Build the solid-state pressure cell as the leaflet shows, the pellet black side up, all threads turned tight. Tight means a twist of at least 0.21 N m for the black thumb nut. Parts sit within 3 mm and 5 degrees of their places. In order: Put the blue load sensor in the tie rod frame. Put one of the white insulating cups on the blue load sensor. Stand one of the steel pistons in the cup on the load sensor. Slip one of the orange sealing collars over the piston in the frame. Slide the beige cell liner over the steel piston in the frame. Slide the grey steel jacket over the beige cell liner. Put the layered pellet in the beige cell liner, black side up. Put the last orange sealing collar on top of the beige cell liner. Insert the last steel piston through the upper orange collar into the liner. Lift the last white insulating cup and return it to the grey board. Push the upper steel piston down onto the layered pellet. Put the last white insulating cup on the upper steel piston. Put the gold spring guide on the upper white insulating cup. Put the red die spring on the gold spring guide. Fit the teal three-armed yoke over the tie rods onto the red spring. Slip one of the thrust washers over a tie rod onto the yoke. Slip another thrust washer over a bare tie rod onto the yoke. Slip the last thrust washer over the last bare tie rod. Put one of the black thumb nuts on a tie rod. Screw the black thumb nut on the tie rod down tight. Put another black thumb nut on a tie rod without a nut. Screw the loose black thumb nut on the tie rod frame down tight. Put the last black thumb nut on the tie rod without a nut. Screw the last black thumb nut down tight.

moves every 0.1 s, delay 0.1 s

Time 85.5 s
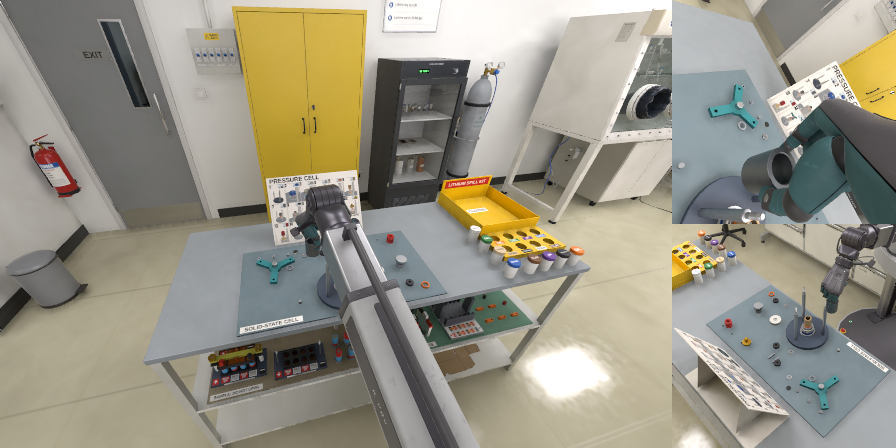C534 R479619409514599510441500581020t516515622i516568623m507532570r492528564l483531557e500578362

R547491520
R541509518
R531527514
R519538508
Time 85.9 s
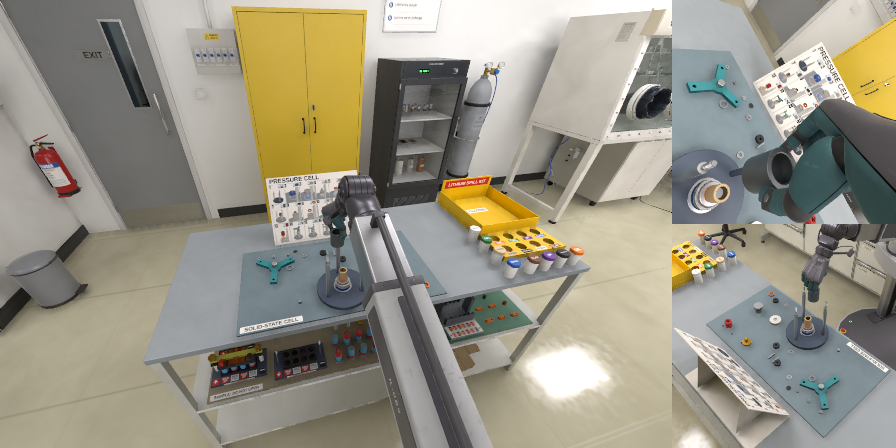C534 R496623417514598510441500581020t516515622i516568623m507532570r492528564l483531557e514581369

R509543503
R503543501
R501540500
R500532500
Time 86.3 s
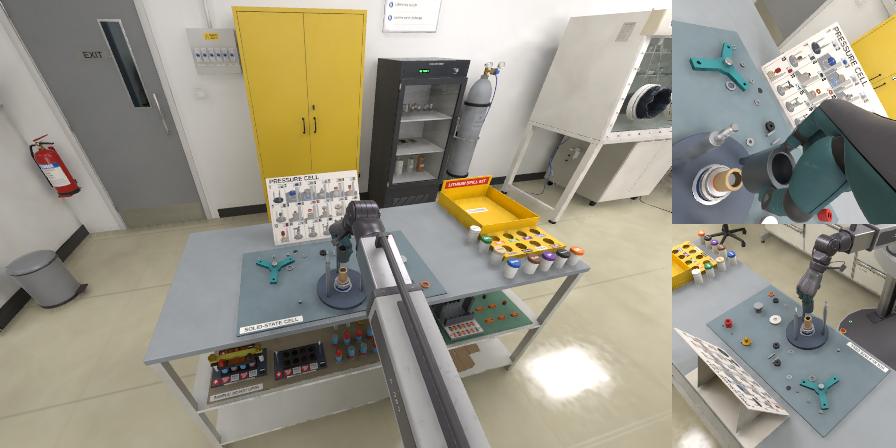C534 R498642418514598510442500581020t516515622i516568623m507532570r492528564l483531557e516597369

R500522500
R501511500
hold
hold
